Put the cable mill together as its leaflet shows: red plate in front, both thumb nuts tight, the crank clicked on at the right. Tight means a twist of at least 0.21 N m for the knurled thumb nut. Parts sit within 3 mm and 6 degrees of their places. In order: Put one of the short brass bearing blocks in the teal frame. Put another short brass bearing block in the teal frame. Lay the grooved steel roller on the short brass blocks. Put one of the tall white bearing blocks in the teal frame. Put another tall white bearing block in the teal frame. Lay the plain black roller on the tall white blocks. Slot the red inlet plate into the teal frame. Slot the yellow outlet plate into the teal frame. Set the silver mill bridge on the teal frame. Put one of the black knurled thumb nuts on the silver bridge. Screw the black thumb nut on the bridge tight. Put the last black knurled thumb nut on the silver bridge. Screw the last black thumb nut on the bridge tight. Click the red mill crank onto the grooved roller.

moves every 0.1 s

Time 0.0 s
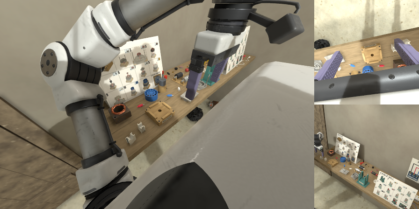C543 R531544308500600500426499433110e453529305

hold
R500498500
R500494500e500494500
R500488500e500487500
R500482500e500481500
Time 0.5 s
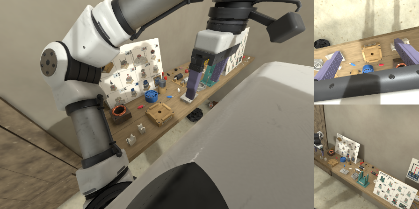C543 R531543308500600500426499433110e453530305

R500478500e500479500
R500473500e502476499
R500475500e501477499
R500478500e500479500
R500480500e500480500
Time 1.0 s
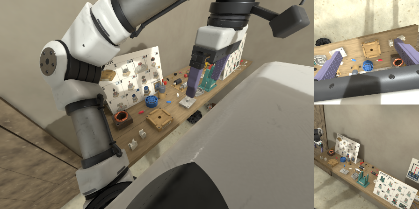C543 R531542308500600500426499433110e454529305

R500481500e500480500
R500481500e500480500
R500480500e500480500
R500480500e500480500
R500480500e500480500
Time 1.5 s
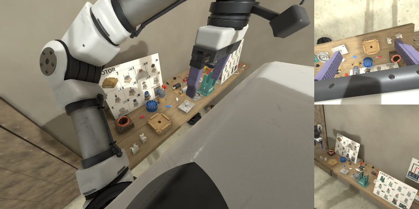C543 R531542308500600500426499433110e454529305

R500480500e500480500
R500481500e500480500
R500480500e500480500
R500481500e500480500
R500480500e500480500
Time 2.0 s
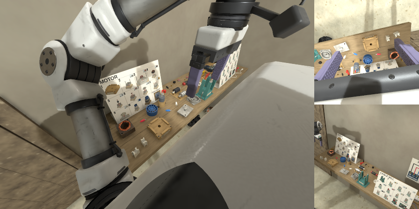C543 R531542308499600500426499433110e454529305

R500481500e500480501
R500484500e498481501
R500490500e498487501
hold
hold
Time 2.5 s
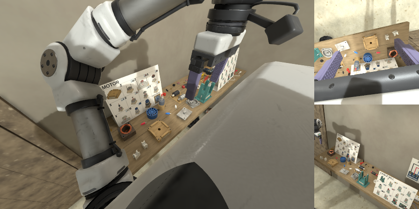C543 R531544308500600500426499433110e453529305

hold
hold
hold
R488504506500491500460
R476509512500480500460
R469515516500473500460
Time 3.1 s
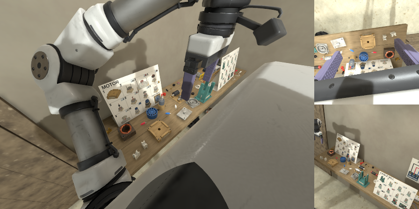C543 R526545310499600500436499423110e448530302

R468520516500470500500
R469522515500468500460
R470521514500467500460
R471520513500467500464
R472520512500466500500
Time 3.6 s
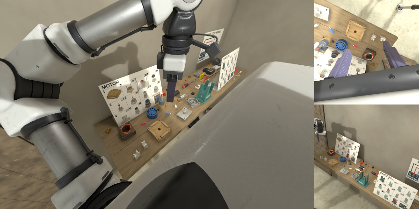C543 R510557317500600499490499400059e432532290

R473520511501466500500
R473519511501466500500e482505480
R474519510500465500500e484510487
R475519510500465500500e485507484
R475519509500466500500e487502480
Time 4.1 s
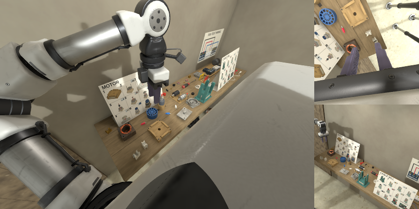C543 R496567323500600500552500415034e422535279

R476518508500465500500e487509486
R476518508500465500500e488510488
R476519509500465500500e490505485
R476518508500465500500e489510488
R477518507501465500500e490510489
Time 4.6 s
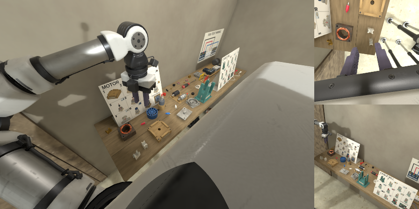C543 R483577327500600499593500464034e416539272

R476519507501465500500e492503484
R476518507500465501500e492505487
R477518506500465500500e491512491
R477518507500465500500e493508489
R476518506500465500500e495502486
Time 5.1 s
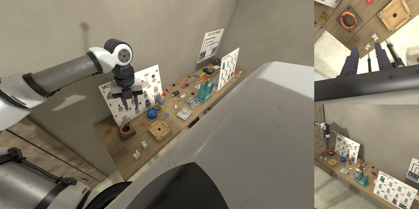C543 R471587330500600500596500529034e411543265

R476518505500465500500e492511490
R477519505501465500500e492513492
R476519506501465500500
R476519506500465501500
R476519505500465500500e496507492
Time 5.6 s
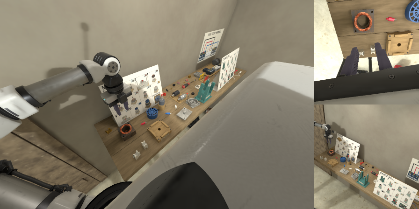C543 R458598333500600500558500581034e409546259

R475519505500465500500e492517493
R474520505500466500500e493513492
R475521504501466500500e497504491
R475521504501465500500e498502491
R474521504500465500500
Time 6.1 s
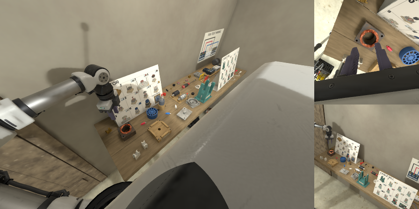C543 R444608336500600500497500600034e406551255

R472522504500466500500
R471524503500467500500
R471524504500467500500
R471526504500467501500
R470527503500468501500
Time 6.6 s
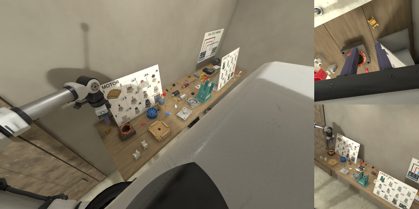C543 R429621338500600500439501579034e405553252

R471527502501471500500
R475526502501475500500
R483524501500483500500
R492521501500491500500e497512502
R497513500e498508501
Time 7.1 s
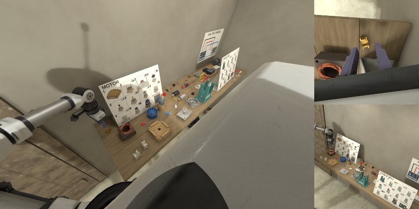C543 R418635338501600500414501550034e403559252

Re499504500
hold
hold
R504509500
R508518500
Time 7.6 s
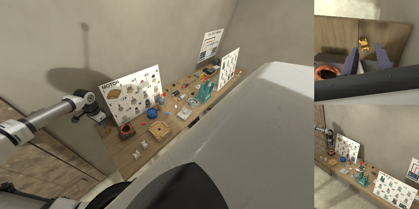C543 R418637338500600500413500550034e403560252

R508522500
R505521500
R503518499
R502515500
R500512500
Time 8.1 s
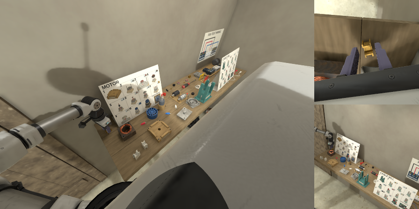C543 R421647338500600500413500550034e402565254

R500510500
R500505500
hold
hold
R499500500500499500476
hold
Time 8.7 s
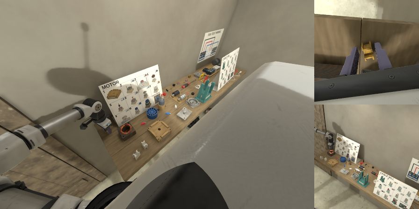C543 R421650338500600500413500550034e402566254

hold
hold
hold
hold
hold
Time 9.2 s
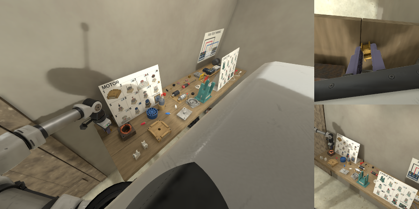C543 R421650338500600500413500549018e402566254

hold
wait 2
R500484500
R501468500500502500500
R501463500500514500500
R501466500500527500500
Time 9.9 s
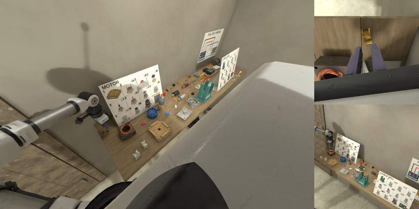C543 R421638338500600500421500561016e403561253

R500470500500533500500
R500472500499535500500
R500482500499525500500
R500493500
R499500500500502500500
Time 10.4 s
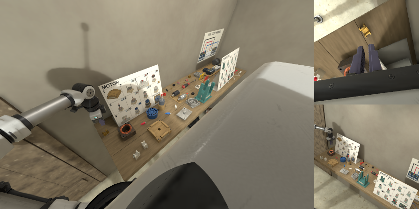C543 R421628338500600500452500588010e403557251

hold
R500500500
R500501500500499500524
R499509500500493500500
R498517499500486500500
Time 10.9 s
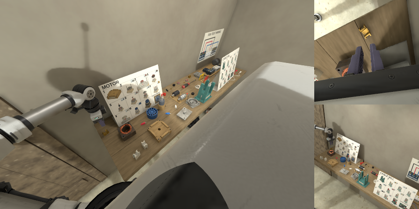C543 R421631338500600500446500584023e403558251

R498520499500483500500
R498520499500483500500
R498519499500484500500
R498518499500485500500
R499515499500488500500
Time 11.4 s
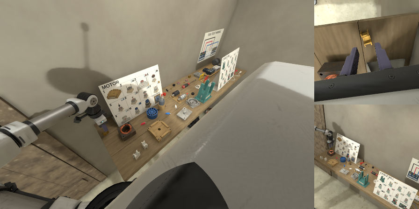C543 R420641337500600499424501565034e403561252

R499511500501491500500
R499506500500495500500
R500502500500498500500
hold
hold
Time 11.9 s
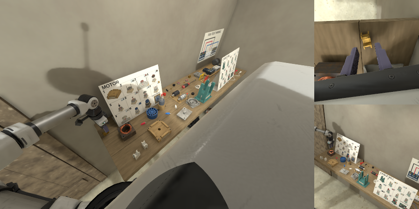C543 R420643337500600500420500559034e402562252

R500507500
R499514501
R499516501
R500513500
R500511500
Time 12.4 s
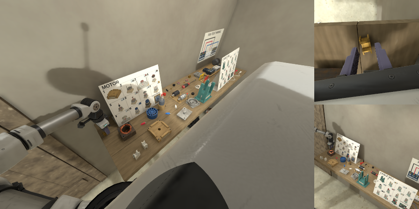C543 R419650338500600500420500559034e402565253

R500509500
hold
hold
R500500500
R500500500500500500476
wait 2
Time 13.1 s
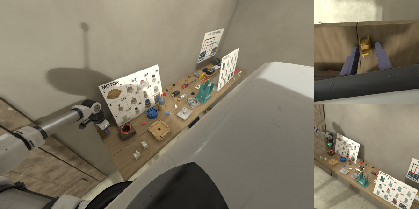C543 R419651338500600500420500559034e402567254

hold
hold
hold
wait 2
R500484500
R500468500
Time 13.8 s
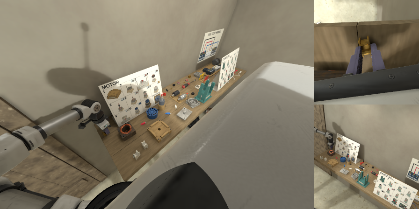C543 R419649338500600500420500559019e402565253

R502455498
R504450495
R506448493
R507448492e506476488
R507448492e506479489
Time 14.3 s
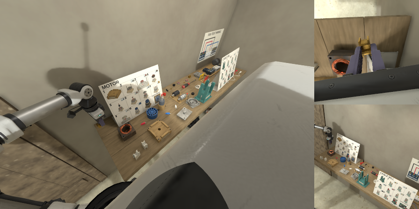C543 R422623335500600500420500560019e405552248

R507450492e507478489
R508455492e506484491
R507462492e501497493
R506475494e498503494
R504487495
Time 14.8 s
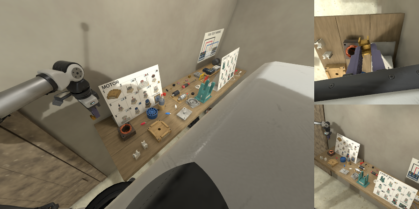C543 R425601331500600500420500560019e407546243

R503495497
hold
R500500500
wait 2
B500499500
B500496500
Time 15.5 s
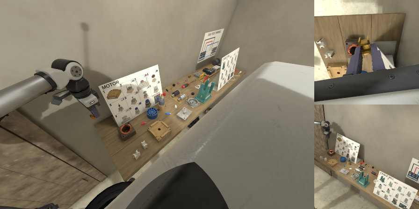C543 R426600330500600500420500560019e407546243

B500493500
B500490500
B500487500
B500484500
B500482500
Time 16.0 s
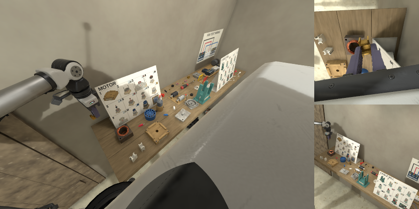C543 R426600330500600500420500560019e407546243

B500480500
B500477500
B500474500
B500472500
B500470500
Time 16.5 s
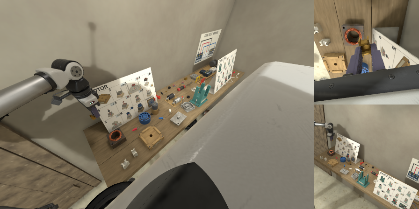C543 R426600330500600500420500560019e407546243

B500467500
B500465499
B500464499
B500462500
B501460500
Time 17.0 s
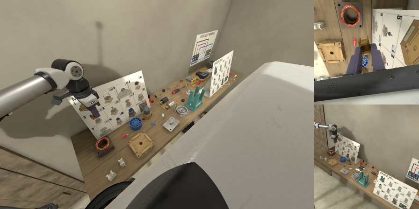C543 R426600330500600500420500560019e407546243

B501459500
B500458500
B500457500
B500455500
B500455500
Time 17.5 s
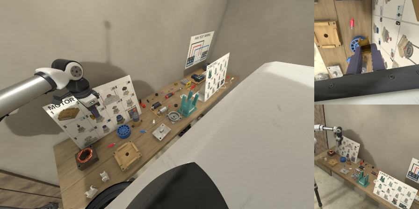C543 R426600330500600500420500560019e407546243

B500454500
B500454499
B500453499
B500454500
B500454500
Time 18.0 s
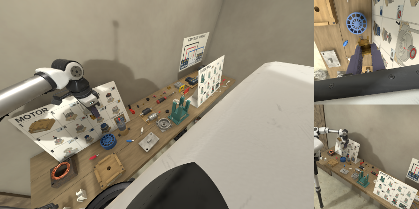C543 R426600330500600500420500560019e407546243

B500454500
B500454500
B501455500
B501456500
B500457500
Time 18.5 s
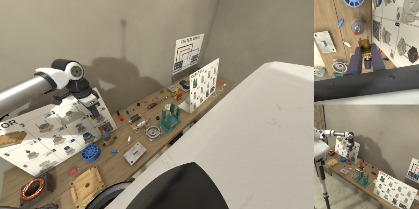C543 R426600330500600500420500560019e407546243

B500458500
B500460499
B500461499
B500463500
B500464500
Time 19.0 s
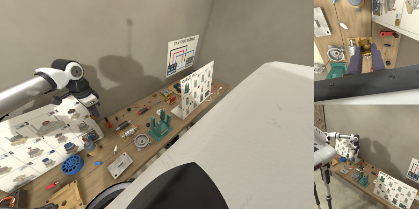C543 R426600330500600500420500560019e407546243

B500466500
B500469500
B500471500
B500473500
B500475500
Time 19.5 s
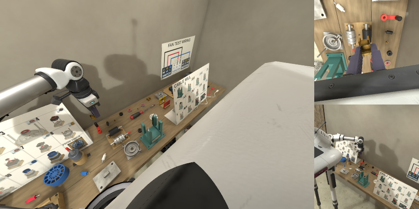C543 R426600330500600500420500560019e407546243

B500478500
B500481500
B500483500
B500486500
B500489500
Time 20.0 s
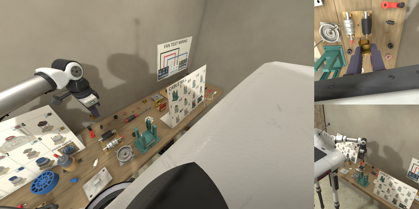C543 R426600330500600500420500560019e407546243

B500492500
B500494500
hold
hold
hold
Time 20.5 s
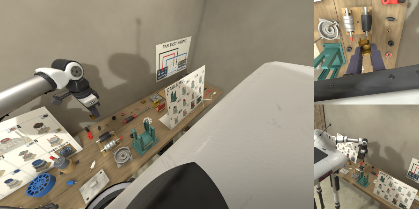C543 R426600330500600500420500560019e407546243

hold
hold
R513494499500508500500
R526489498500516500500
R536490498500523500500
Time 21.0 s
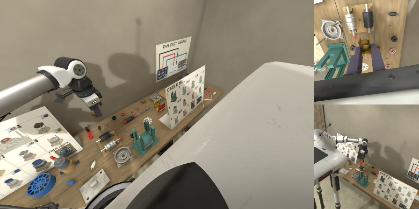C543 R431598330500600500427500569019e407545244

R541495498500527500500
R542499498500530500500
R540500498500531500500e499507518
R539501497500532500500e499510521
R538502498500532500500
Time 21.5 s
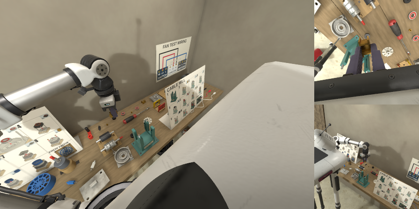C543 R453597329500600500474500597019e407547252

R537503498499532500500
R537504498499532500500
R538504497500532500500
R538505498500532499500
R539506498500531499500e507511532
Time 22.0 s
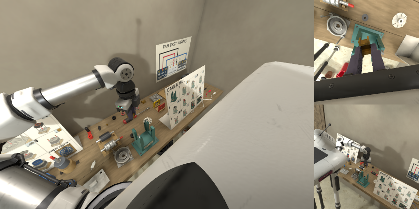C543 R473599328500600500533500594019e409550266

R540508498500530500500
R538510497500527500500
R534511497500522500500
R524514498500515499500
R514515499500510500500
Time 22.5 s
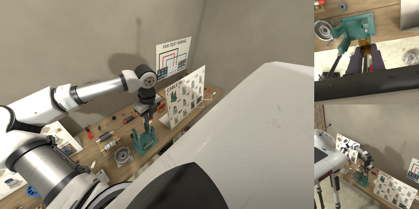C543 R491605327500600500571500571019e414554282

R506510500
hold
hold
hold
R500500500
R500501500
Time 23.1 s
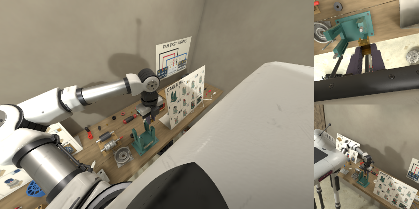C543 R492608327500600500574500568019e415555284

R498505500500500499500
R496509500
R497510500
R499509501
R500506501
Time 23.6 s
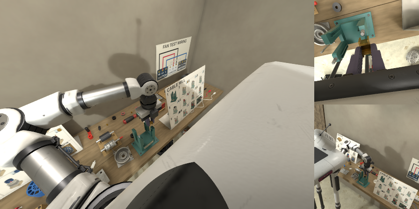C543 R491612327500600500574500568019e413558283

R500502500
hold
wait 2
R499502500
R499504500500500501500
R500506500
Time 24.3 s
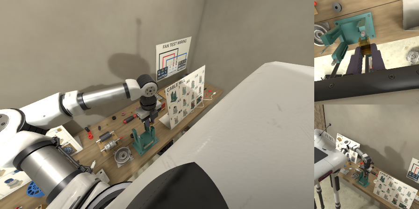C543 R491613327500600500574500568019e413558283

R500505500
R500503500
R500501500
hold
hold
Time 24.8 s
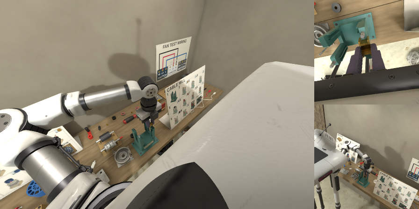C543 R491615327500600500574500568019e413559283

R500509500
R500518500e497513502
R500524500e498515503
R500526499
R500524499
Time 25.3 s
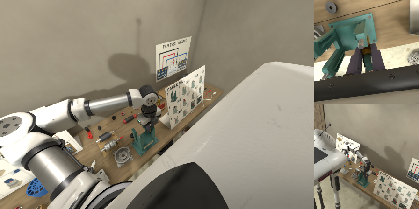C543 R491626327500600500574500568019e413564284

R500520499
R500516500
R500513500
R500510499
R500508499500500500510
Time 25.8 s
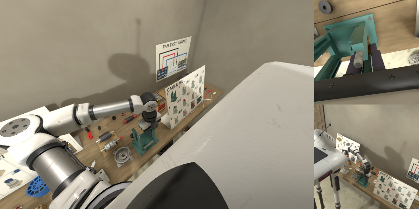C543 R491633327500600500573500568019e413567285

hold
R500501500
hold
hold
hold
R500484500
